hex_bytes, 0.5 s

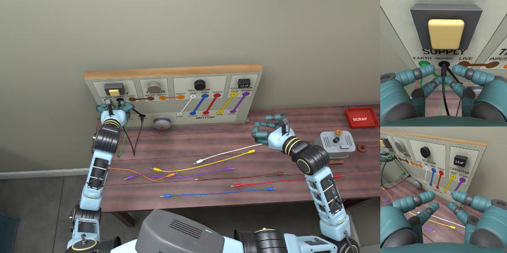R 231 857 456, -50 42 76, 84 0 55, 25, tips 19 -21 109, 19 21 110, -19 16 131, -19 -17 131. L -269 929 572, -5 46 89, 100 0 5, 25, tips 19 20 109, 19 -21 109, -19 -8 131, -19 8 131. Base. Camera 1996, 0 89 46, 100 0 0

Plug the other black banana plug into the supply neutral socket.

7FF7FC7F7800800800C658008008008008008008008008008008008008437FB888800800800C62800800800800800800800800800800800800800800800
